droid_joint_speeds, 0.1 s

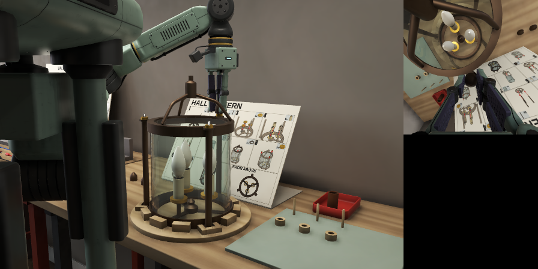R joints -13 114 63 88 64 116 150, 593 -275 273, -1 0 -100, 84 54 0, 23. Torso joints 608. Base. Camera -378 -348 367, 98 12 -18, 12 -99 0

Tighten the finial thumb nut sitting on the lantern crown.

[-0.01, 0.01, 0.00, 0.03, 0.02, -0.01, -0.02, 0.85, 0.000, 0.000, 0.000, 0.00]
